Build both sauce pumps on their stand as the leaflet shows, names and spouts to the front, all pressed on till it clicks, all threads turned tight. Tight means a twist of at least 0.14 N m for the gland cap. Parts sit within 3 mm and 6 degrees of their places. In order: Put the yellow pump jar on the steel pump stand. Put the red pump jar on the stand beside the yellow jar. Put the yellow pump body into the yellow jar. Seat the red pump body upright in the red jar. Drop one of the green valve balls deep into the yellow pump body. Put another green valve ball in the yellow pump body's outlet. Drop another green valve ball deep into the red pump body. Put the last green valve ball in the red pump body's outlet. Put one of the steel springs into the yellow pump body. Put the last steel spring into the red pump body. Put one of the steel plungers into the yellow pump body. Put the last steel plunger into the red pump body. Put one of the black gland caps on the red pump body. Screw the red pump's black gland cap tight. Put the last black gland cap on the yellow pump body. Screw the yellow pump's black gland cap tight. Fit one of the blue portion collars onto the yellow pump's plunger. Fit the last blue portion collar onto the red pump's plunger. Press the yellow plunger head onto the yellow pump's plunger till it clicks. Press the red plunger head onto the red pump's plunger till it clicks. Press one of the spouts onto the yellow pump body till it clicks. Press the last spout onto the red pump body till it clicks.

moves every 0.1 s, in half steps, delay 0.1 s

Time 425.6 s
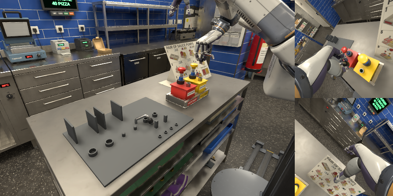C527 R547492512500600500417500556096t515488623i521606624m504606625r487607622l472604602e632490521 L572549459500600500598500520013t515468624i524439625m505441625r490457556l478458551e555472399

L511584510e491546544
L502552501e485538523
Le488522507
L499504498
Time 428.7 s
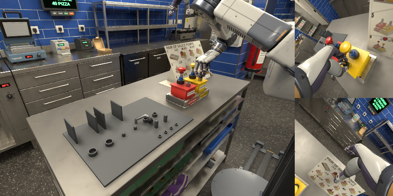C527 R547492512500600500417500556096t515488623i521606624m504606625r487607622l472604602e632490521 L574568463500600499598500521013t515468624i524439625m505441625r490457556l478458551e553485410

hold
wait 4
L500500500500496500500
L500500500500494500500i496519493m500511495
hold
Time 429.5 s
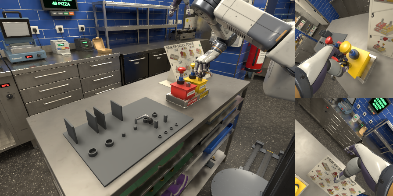C527 R547492512500600500417500556096t515488623i521606624m504606625r487607622l472604602e632490521 L574568463500600500598500522013t515468624i524439625m505441625r490457556l478458551e553485410

L500502500
L500508500e492516502
L500512500e490522503
L500516500
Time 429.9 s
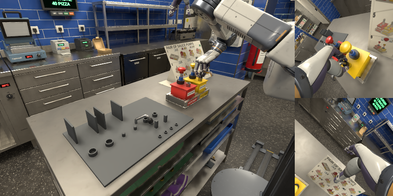C527 R547492512500600500417500556096t515488623i521606624m504606625r487607622l472604602e632490521 L574568463500600500597500524014t516468624i522438626m505440625r490457556l478458551e553486411

L500520500t503473489i498519492
L498500501500500500500
Li499516494m500512494
hold
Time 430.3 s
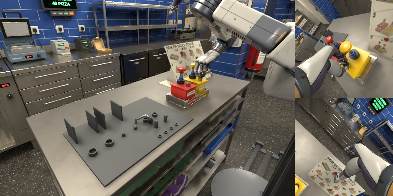C527 R547492512500600500417500556096t515488623i521606624m504606625r487607622l472604602e632491521 L574568463499600500597501524014t516468624i523439626m505441625r490457556l478458551e552487411

hold
hold
hold
hold
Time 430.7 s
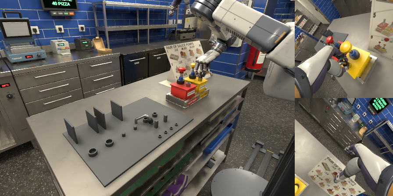C527 R547492512500600500417500556096t515488623i521606624m504606625r487607622l472604602e632491520 L574568463500600500597501524013t515468624i525439626m505441624r490457556l478458551e552487410

L500506500
L500510500
L500516500
L500520500
L501524502
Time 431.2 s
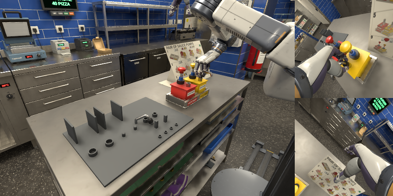C527 R547492512500600500417500556096t515488623i521606624m504606625r487607622l472604602e632491520 L574569463499600500597501524013t515468624i525439625m505441624r490457556l478458551e552488411

L499528502
L499532502
L499534502497502497500e490530509
L499500502498500499500e499498498
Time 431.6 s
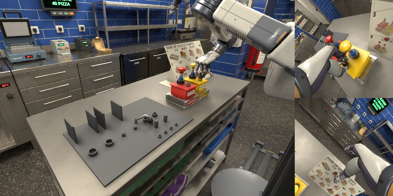C527 R547492511500600500417500556096t515488623i521606624m504606625r487607622l472604602e632491521 L574570463499600501597501524013t515468624i525440625m505441623r490457556l478458551e552488411

L499496502499500498500
hold
hold
hold
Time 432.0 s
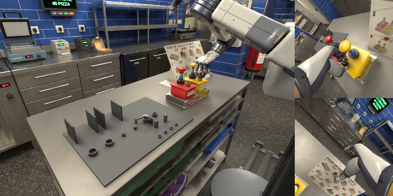C527 R547492512500600500417500556096t515488623i521606624m504606625r487607622l472604602e632491520 L574570463499600500597501524013t515468624i525440626m505441624r490457556l478458551e552488411

hold
Lt503473490i496514495m500511495
Lt501487496i498507498m500505498
L500500500499500498500t500501500i501500500m500499500
Lt500502500i501498500m500498500
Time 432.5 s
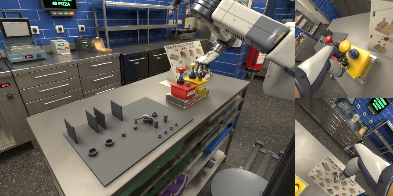C527 R547492512500600500417500556096t515488623i521606624m504606625r487607622l472604602e632491520 L574570463499600500597501524013t515469624i525439626m505441624r490457556l478458551e552488411

Lt500504500i500496500m500496500
Lt500506500i500492499m500492500r500501502l500501502
Li499493499m501492500r500503504l500501503
Lt500502500i499496500m501495501r500502506l501502506
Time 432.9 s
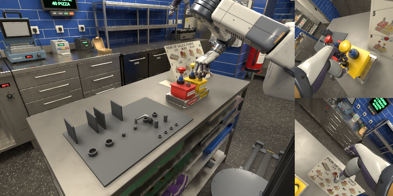C527 R547492512500600500417500556096t515488623i521606624m504606625r487607622l472604602e632491520 L574570463500600500597500524023t515473624i526435626m505436624r490457556l478458551e552488411

Li498499500r500501504l501501503
Ll501502504
Li499501500r500500502l501501503
hold
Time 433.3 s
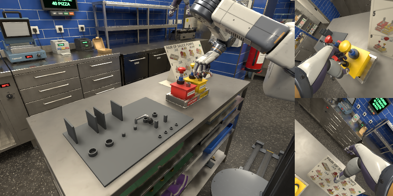C527 R547492512500600500417500556096t515488623i521606624m504606625r487607622l472604602e632491520 L574570463500600500597500524029t515475624i524431625m506431625r490460562l478460556e552488411

Lr500500502l500500502
Lr500500502
L500494500r500500502
L500472500
L498442499500502500500t500502500i500497500m500497500
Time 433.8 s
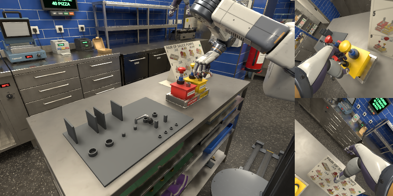C527 R547492512500600500417500556096t515488623i521606624m504606625r487607622l472604602e632491520 L574569463500600500597500524029t515475624i523431625m506431625r490460565l478461559e552488411

L492408494500506500500
L486388487500514500500i500498500
L470392475500528500500
L454414460500542500500
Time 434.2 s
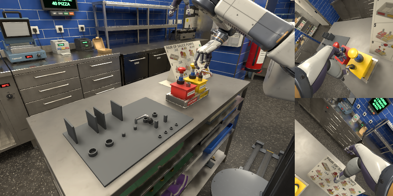C527 R547492512500600500417500556096t515488623i521606624m504606625r487607622l472604602e632491521 L573553462500600500598500520033t515477624i523429625m506429625r490460566l478461559e551480403

L436454445500558500500e449490371
L427490437500568500500e440518352
L422514432500574500500e441544340
L422524432500574500500
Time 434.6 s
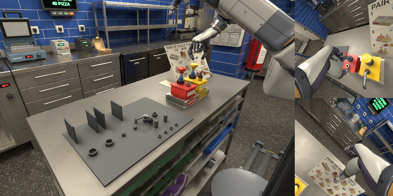C527 R547492512500600500417500556096t515488623i521606624m504606625r487607622l472604602e632490521 L561542452500600500598500483034t515477624i523429625m506428625r490460566l478461559e542478379

L422528432498574501500
L422528432498574501500
L422526432500576500500
L421526430500576500500
